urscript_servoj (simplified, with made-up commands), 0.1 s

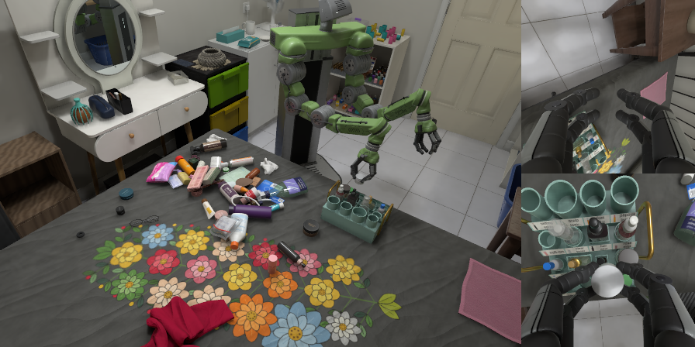R joints -23 20 57 33 111 138 -63, 597 -50 174, 11 -24 -96, -88 -47 1, 23, tips 19 -20 145, 18 19 146, -18 19 146, -18 -20 146. L joints 10 9 52 75 51 -135 -126, 625 295 270, 49 8 -87, 84 22 50, 24, tips 18 20 147, 18 -20 147, -18 -20 147, -18 20 147. Torso joints 425. Base. Camera 1574 -973 1163, -72 31 -62, 37 93 3
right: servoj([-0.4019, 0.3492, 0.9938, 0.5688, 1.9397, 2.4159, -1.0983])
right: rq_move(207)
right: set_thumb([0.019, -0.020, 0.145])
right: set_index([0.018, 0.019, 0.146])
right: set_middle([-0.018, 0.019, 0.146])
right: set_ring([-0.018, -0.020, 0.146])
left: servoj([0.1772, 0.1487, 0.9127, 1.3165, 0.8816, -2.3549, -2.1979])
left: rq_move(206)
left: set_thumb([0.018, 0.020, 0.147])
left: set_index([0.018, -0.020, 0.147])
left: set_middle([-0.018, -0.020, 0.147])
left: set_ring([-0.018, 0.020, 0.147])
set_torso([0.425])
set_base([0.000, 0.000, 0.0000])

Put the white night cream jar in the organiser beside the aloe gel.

right: servoj([-0.4534, 0.3377, 0.8708, 0.6446, 2.0304, 2.3037, -0.9916])
right: rq_move(238)
right: set_thumb([0.019, -0.008, 0.140])
right: set_index([0.020, -0.001, 0.139])
right: set_middle([-0.016, -0.002, 0.137])
right: set_ring([-0.016, 0.002, 0.137])
left: servoj([0.1777, 0.1478, 0.9128, 1.3176, 0.8819, -2.3544, -2.1985])
left: set_middle([-0.018, -0.019, 0.147])
set_base([0.000, 0.000, 0.0002])
